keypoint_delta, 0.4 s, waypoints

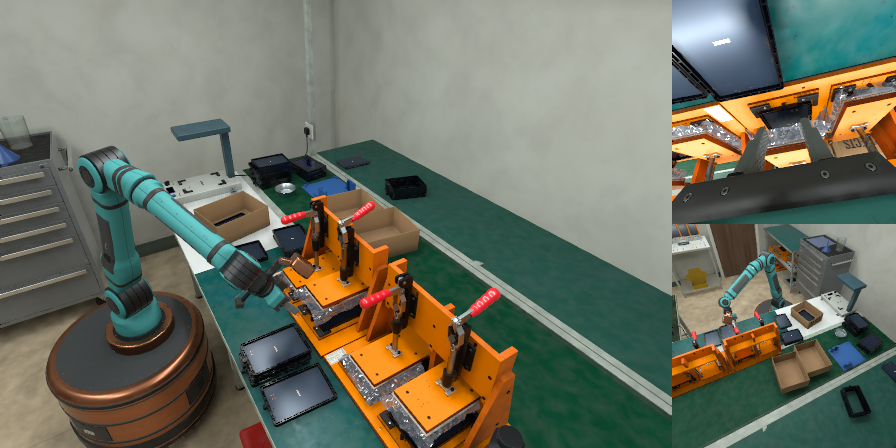R -142 843 885, 49 82 29, -52 0 86, 45. Base. Camera 967, -1 54 84, 100 1 0

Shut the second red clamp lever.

R528337518502500495498500503 B500500500
